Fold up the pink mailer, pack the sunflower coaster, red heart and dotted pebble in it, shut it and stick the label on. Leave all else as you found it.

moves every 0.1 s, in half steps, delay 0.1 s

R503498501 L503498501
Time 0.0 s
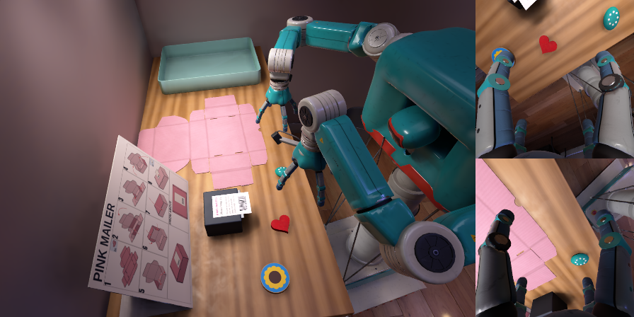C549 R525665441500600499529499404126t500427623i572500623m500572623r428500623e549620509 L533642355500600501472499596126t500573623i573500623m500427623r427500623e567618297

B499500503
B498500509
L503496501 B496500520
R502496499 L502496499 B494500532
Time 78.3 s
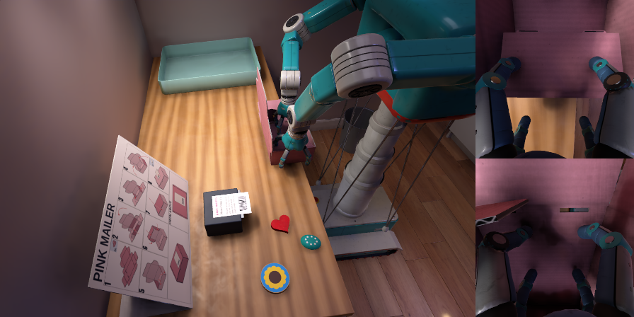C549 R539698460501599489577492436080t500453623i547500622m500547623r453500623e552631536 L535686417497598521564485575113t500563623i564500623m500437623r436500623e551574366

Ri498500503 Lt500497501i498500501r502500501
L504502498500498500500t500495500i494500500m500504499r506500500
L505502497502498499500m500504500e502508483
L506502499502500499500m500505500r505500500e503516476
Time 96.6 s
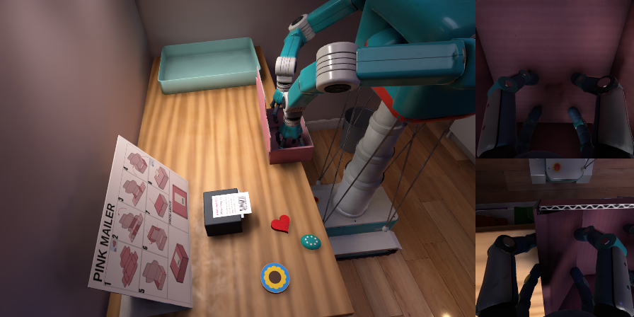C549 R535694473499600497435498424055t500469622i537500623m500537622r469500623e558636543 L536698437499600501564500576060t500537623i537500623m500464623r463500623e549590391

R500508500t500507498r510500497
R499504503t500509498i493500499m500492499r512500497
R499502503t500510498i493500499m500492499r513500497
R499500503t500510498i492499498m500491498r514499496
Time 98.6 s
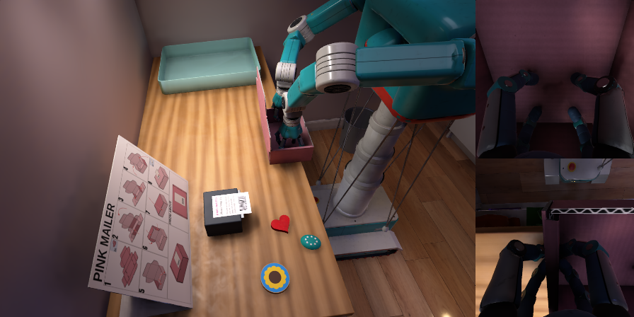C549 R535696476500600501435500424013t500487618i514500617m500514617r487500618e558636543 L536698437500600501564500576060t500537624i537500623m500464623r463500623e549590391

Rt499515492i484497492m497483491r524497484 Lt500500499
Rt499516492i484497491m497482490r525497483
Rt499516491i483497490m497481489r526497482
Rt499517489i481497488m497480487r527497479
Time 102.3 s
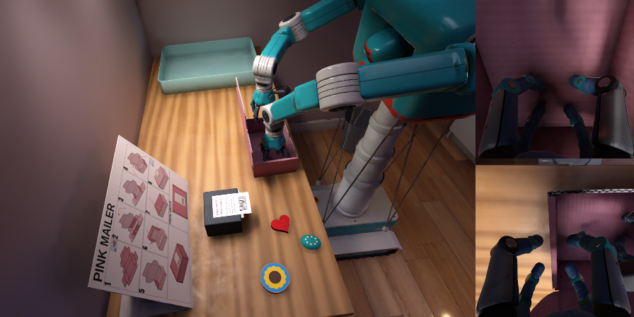C549 R515680459499600500439499421046t500470623i530500623m500530623r470500623e546624524 L520699425500600501562499579049t500534621i528500621m500472621r472500621e549595380

R502504474 Lt500502502
R499516494 Li507500502m500493502
R500520500
R499522498
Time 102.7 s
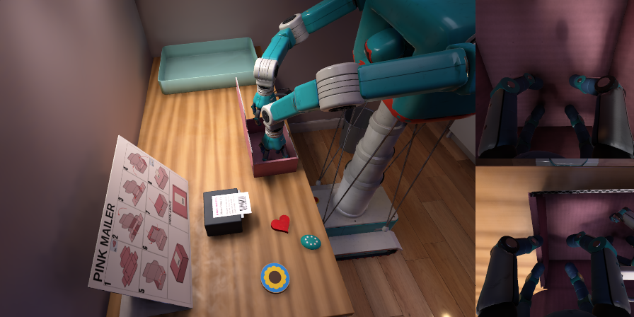C549 R515681456499600500439500421046t500470623i530500623m500530623r470500623e546625521 L520699425500600501562499579051t500534622i530500621m500470621r470500621e549595380

R498528501
R498530501499500498500
R499530503t500501500i496500499m500495499r503500500
R499530503t500507499i488500497m500487496r511500498
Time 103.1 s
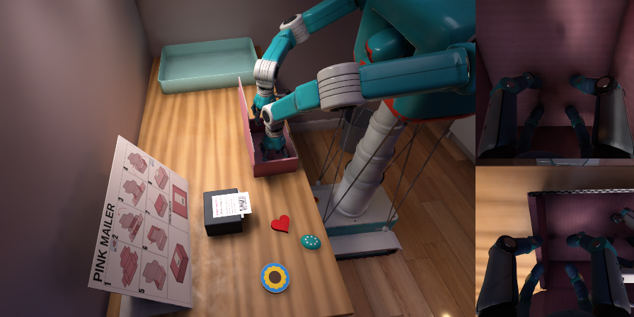C549 R515681456499600502438501421045t500470622i529500623m500529623r470500622e546625520 L520699425500600502562499579051t500534622i531500621m500469621r470500621e549595380

Rt500513496i480500492m500480491r520500493
Rt500517495i478500490m500478490r524500491
R496524500t500514496i486500493m500487494r516500493 L503518494
R494500497t500507499i498500499m500498500r504500499 L503504494t500507502i510500502m500490502r490500502
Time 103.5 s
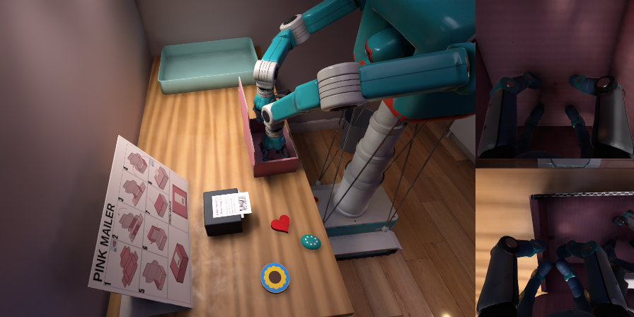C549 R515684456500600502438501421009t500485617i508500614m500508615r491500614e546626520 L520698425500600502562499579052t500534622i531500622m500469621r469500621e549595380

R497458499496498502500t500492504i512500506m500513506r489500506 L502482495t500519503i522500503m500478503r478500503
R503436523489476508500t500485506i522500508m500522508r479500508 L499450507t500525501i530500502m500470502r470500502
R506440551479450516500t500486505i521500507m500521507r480500507 L493418522t500523499i526500500m500475500r475500500
R507448569474436520500 L497404504498494501500e497422490
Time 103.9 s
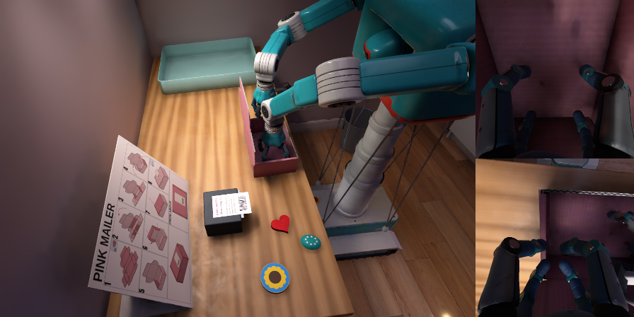C549 R515674461495600493454491412039t500472623i525500622m500525622r475500622e546623531 L519689426500600500562500579103t500558624i558500625m500442624r442500625e548588380

R507452569473432521500 L506404468500484500500
R507452564472432519500r497500500 L516434422500472500500
R504450563473430521500m500501500 L525472388500462500500
R483452550474430520500 L529496374500458500500
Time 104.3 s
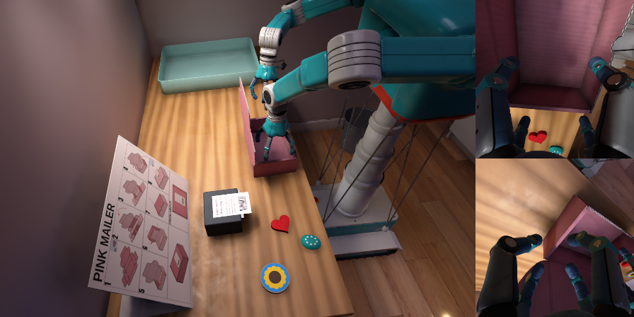C549 R516663475489594468505468405049t500469624i531500623m500531624r469500623e553619556 L522676411499600500545500589115t500564623i565500624m500436624r436500624e551572367

R456454528474432520500 L527498371500456500500
R438452515472432519500 L527500371500456500500e537486402
R434450512473430521500 L527500371499456498500e549504386
R427442516474432520500 L516500374499458498500e552514396
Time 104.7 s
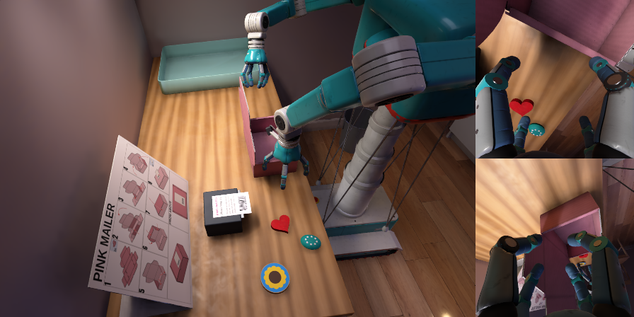C549 R504653479498584446554455429049t500469624i532500623m500532624r468500623e554615560 L527676383499600500514500599115t500564623i565500624m500436624r436500624e559569345

R418434516474436520500 L497498377500458500500e547510421
R438450512481454515500 L480498375500456500500
R475478504 L471498375500456500500
R498494501499496503500 L470498374500456500500
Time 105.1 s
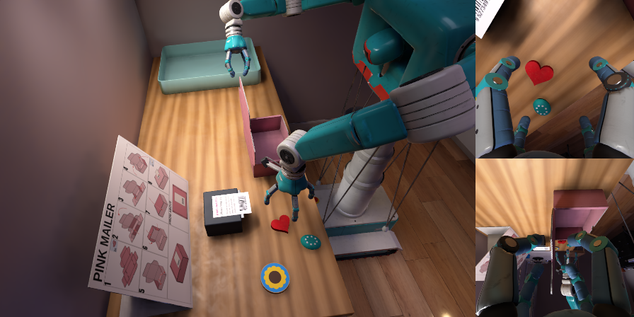C549 R491644481509577436577454456049t500469624i532500623m500532624r468500623e548611552 L523676356500600500481500598115t500564623i565500624m500436624r436500624e569572330

L468498374500458500500
L466504375498460501500
L465512381498462501500
L469538394498474501500
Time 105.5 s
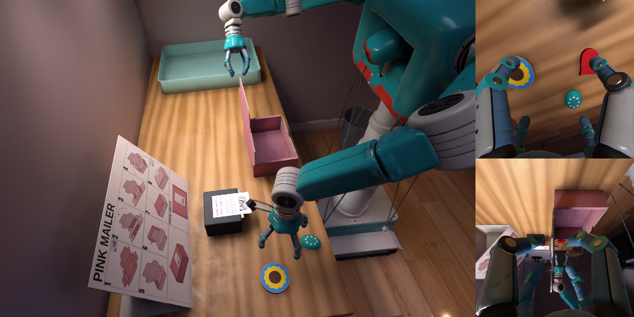C549 R491644481509577436578455456049t500469624i532500623m500532624r468500623e548611552 L516677329500600500452500588115t500564623i565500624m500436624r436500624e573579324

L476570411
L485564440
L493528474
hold
